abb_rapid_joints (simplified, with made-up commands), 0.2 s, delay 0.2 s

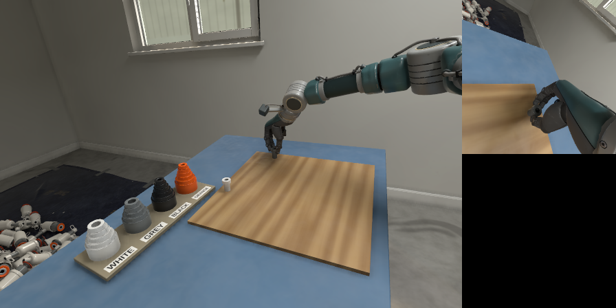R joints 72 88 -88 64 71 -44 43, 441 -732 46, 0 0 -100, 58 -81 0, 19, tips 15 28 124, 24 63 126, 6 63 126, -10 40 66, -21 39 60. Torso joints 634. Base. Camera 376 124 406, 23 -89 -40, -97 -22 -9
MoveAbsJ [72.0,87.6,-88.3,63.9,71.2,-44.3,43.4], v10, fine, tool0;
g_MoveTo 19.5;
Set_thumb [15.1,28.5,124.5];
Set_index [23.7,62.7,125.6];
Set_middle [6.4,63.3,125.7];
Set_ring [-9.9,39.8,66.2];
Set_little [-21.5,39.5,59.5];
Set_torso [634.4];
Set_base [0.0,0.0,0.0];

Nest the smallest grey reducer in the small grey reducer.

MoveAbsJ [74.1,88.8,-85.8,65.7,70.1,-48.6,42.2], v150, fine, tool0;
g_MoveTo 2.2;
Set_thumb [16.2,41.9,120.7];
Set_index [22.8,58.1,123.5];
Set_middle [6.4,57.3,122.7];
Set_ring [-9.9,40.2,62.8];
Set_little [-21.0,39.4,56.7];
Set_base [-0.1,0.0,0.0];
